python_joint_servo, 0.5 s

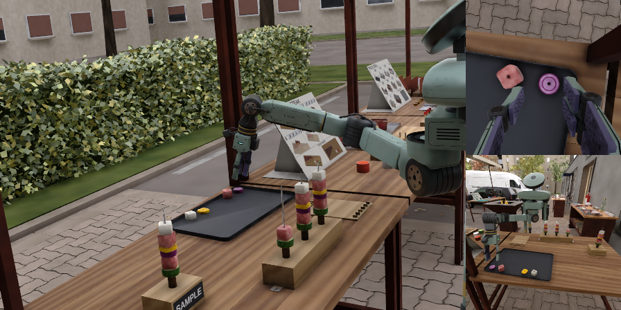R joints 45 97 -75 66 -93 91 15, 905 -121 902, 28 4 -96, 11 -99 -1, 48. Torso joints 561. Base. Camera -79 1475 1437, 52 -82 -24, -86 -51 -9
arm.servo_j([0.782, 1.698, -1.309, 1.148, -1.630, 1.580, 0.266])
arm.gripper.move(0.048)
torso.move(0.561)
base.move(0.000, 0.000, 0.000)

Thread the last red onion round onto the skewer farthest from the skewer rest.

arm.servo_j([0.761, 1.701, -1.321, 1.096, -1.644, 1.569, 0.257])
